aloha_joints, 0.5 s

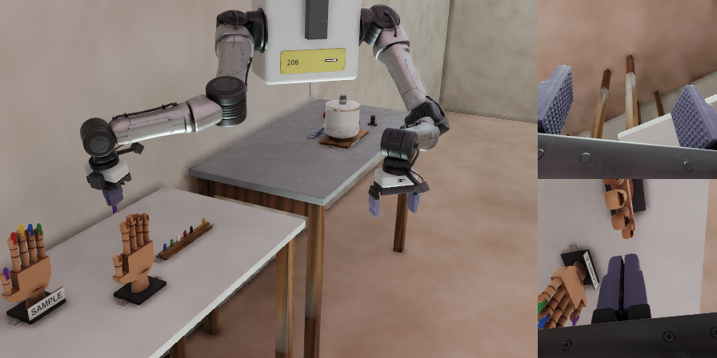R joints 72 10 95 73 -82 -92 140, 417 -624 1088, -15 15 -98, 70 71 0, 1. L joints 48 9 -51 74 41 -101 45, 576 53 1051, 0 0 -100, 0 -100 0, 94. Torso joints 562. Camera 1875 -636 1719, -89 25 -38, 27 96 0
[0.838, 0.150, -0.882, 1.286, 0.707, -1.765, 0.780, 1.00, 1.258, 0.178, 1.663, 1.272, -1.427, -1.612, 2.441, 0.01, 0.562]

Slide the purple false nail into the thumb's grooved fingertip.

[0.839, 0.149, -0.882, 1.283, 0.707, -1.765, 0.780, 1.00, 1.092, 0.238, 1.757, 1.036, -1.310, -1.463, 2.568, 0.00, 0.562]
